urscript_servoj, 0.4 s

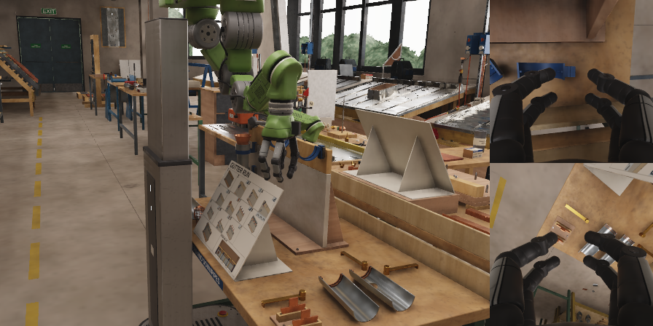R joints 98 -23 86 50 119 149 -14, 30 -591 360, 0 0 -100, 82 57 0, 33, tips 18 -24 146, 18 25 147, -18 24 147, -18 -24 146. L joints 1 39 -3 35 138 107 55, 518 234 104, -30 13 -95, 5 99 12, 40, tips 19 28 146, 18 -28 146, -18 -27 147, -18 28 146. Torso joints 835. Base. Camera -481 -1612 647, 37 90 -22, 93 -38 2
servoj([1.7020, -0.4005, 1.5080, 0.8733, 2.0718, 2.6088, -0.2407]) # right
rq_move(188) # right
set_thumb([0.018, -0.024, 0.146]) # right
set_index([0.018, 0.025, 0.147]) # right
set_middle([-0.018, 0.024, 0.147]) # right
set_ring([-0.018, -0.024, 0.146]) # right
servoj([0.0094, 0.6821, -0.0546, 0.6139, 2.4142, 1.8730, 0.9523]) # left
rq_move(175) # left
set_thumb([0.019, 0.028, 0.146]) # left
set_index([0.018, -0.028, 0.146]) # left
set_middle([-0.018, -0.027, 0.147]) # left
set_ring([-0.018, 0.028, 0.146]) # left
set_torso([0.835])
set_base([0.000, 0.000, 0.0000])

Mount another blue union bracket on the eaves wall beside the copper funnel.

servoj([1.7031, -0.4005, 1.5081, 0.8733, 2.0722, 2.6085, -0.2415]) # right
set_thumb([0.018, -0.025, 0.146]) # right
servoj([0.0107, 0.8537, -0.1889, 0.3987, 2.5309, 1.6112, 1.0922]) # left
rq_move(174) # left
set_middle([-0.018, -0.028, 0.146]) # left
set_base([0.000, 0.000, -0.0001])
